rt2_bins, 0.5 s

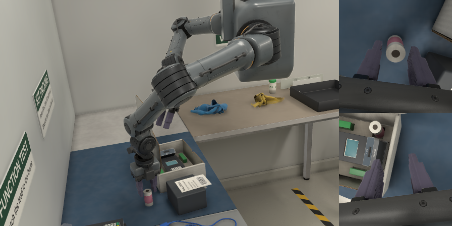R 386 -144 162, 38 32 -87, 64 -77 0, 42. L 452 211 62, 6 -13 -99, -90 -43 0, 43. Base. Camera 311 1341 797, 3 -93 -37, -100 1 -10

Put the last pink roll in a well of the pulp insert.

0 128 128 128 128 128 128 142 128 128 122 128 128 128 156 128 128 128
